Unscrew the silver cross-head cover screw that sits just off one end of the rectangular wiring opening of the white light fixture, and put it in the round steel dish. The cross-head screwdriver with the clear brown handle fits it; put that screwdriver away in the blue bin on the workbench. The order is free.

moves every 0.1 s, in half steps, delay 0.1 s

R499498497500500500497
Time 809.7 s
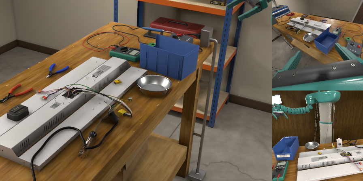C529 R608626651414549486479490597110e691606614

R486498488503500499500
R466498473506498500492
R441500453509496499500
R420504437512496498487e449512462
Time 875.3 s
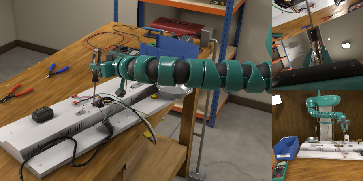C529 R468647557433529569427495432025e566628508

hold
R497508501500494496500
R495510502500488494500
R492510503499480491500
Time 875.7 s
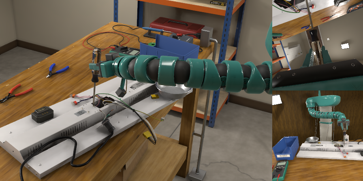C529 R468647557432530567429496430025e567629509

R490510503499476491500
R490510503499474491500
R491510501501472492500
R491510501501472492500
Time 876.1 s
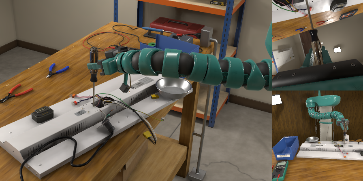C529 R465647557423534554442498419025e570630518

R493510501500474494500
R493510501500474494500
R496510500500476496500
R497510501500478496500
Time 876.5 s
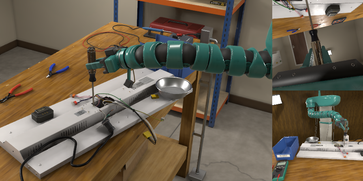C529 R464647557416537539458500409025e573625529

R499510497500478496500e509458536
R501510498500480496500
R501512496500482496500e503454520
R502516494500480494500e495448513
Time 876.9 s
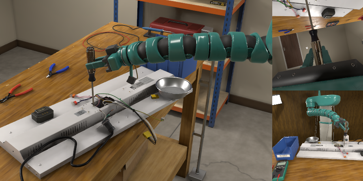C529 R463647557411537526472499404025e575617537

R503512497500482494500e491440505
R506512502500486496500e496460509
R504512500501486496500e507506525
R503514497502482494500e513552542
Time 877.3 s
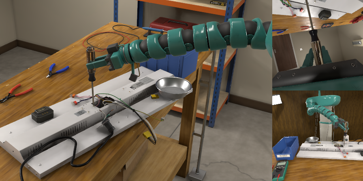C529 R463647557408537515483499401025e575607539

R506510496501482496500e519572544
R505508493503482499500e513580533
R506508496502482501500
R505508498501482503500
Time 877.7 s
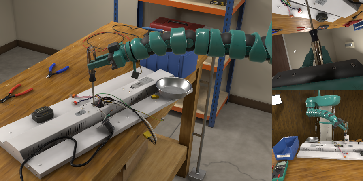C529 R463647557408538504496499400025e578619547

R506508496503482503500
R507510494503480503500
R507510494503480503500
R507510494503478503500
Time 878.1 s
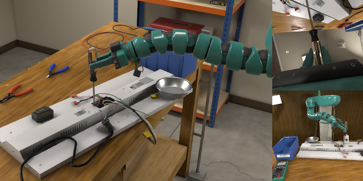C529 R465647556407536492509500400025e579629551

R507510492505478504500
R509510493504476506500
R512510492504474506500
R510512491504476506500
